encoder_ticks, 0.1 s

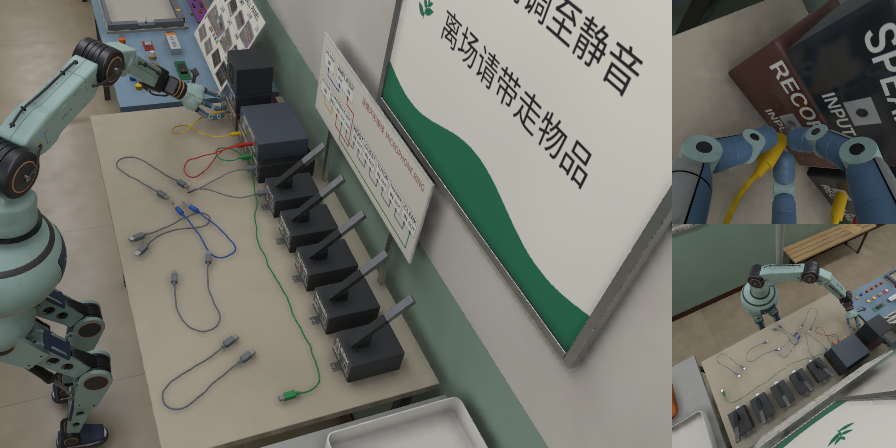R joints -48 64 62 90 -44 -1, 599 483 49, 83 -3 -56, 24 -88 40, 12, tips 0 -14 146, 10 6 145, -13 8 146. Torso joints 258. Base. Camera 128 -1348 1358, 34 64 -69, 93 -36 13
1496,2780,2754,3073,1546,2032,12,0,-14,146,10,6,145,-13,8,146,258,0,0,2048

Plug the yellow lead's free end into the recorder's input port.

1497,2781,2752,3072,1546,2031,9,0,-13,146,10,6,145,-12,7,146,258,0,0,2048
